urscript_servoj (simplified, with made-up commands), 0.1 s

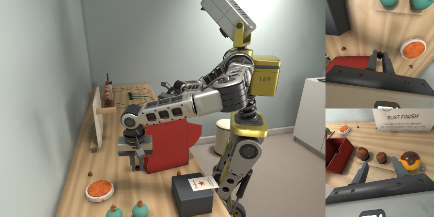R joints 37 32 -61 111 -144 43 14, 460 26 122, 50 68 -53, 81 -59 0, 64. L joints 97 87 -113 83 -79 73 103, 368 530 114, 4 -14 -99, 94 34 -1, 16. Torso joints 468. Base. Camera 98 1122 585, 26 -89 -36, -96 -28 -1
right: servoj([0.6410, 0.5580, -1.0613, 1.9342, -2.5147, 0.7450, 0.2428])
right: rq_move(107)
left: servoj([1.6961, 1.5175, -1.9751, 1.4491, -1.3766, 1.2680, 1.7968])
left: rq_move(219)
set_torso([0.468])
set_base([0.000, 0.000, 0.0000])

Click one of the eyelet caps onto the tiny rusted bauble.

left: servoj([1.7265, 1.4611, -1.9260, 1.3493, -1.3479, 1.3760, 1.5979])
left: rq_move(255)
set_base([0.000, 0.000, 0.0002])
